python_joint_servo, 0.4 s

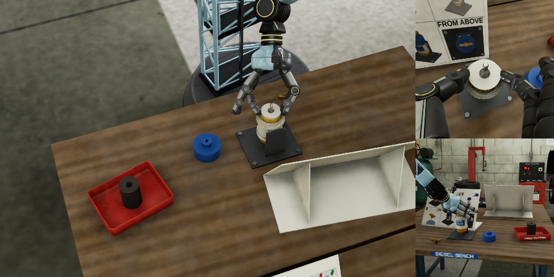R joints -16 46 -58 132 143 42 -31, 634 -365 155, 64 -40 -66, -53 -85 0, 47, tips 0 -36 175, 30 99 175, 0 34 177, -30 94 176. Torso joints 552. Camera 1599 -1083 1571, -54 29 -79, 50 86 -3
arm.servo_j([-0.278, 0.811, -1.015, 2.302, 2.502, 0.741, -0.536])
arm.gripper.move(0.047)
arm.move_thumb(0.000, -0.036, 0.175)
arm.move_index(0.030, 0.099, 0.175)
arm.move_middle(0.000, 0.034, 0.177)
arm.move_ring(-0.030, 0.094, 0.176)
torso.move(0.552)

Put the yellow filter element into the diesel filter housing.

arm.servo_j([-0.275, 0.810, -1.013, 2.300, 2.499, 0.740, -0.533])
arm.gripper.move(0.046)
arm.move_thumb(0.000, -0.038, 0.175)
arm.move_middle(0.000, 0.034, 0.178)
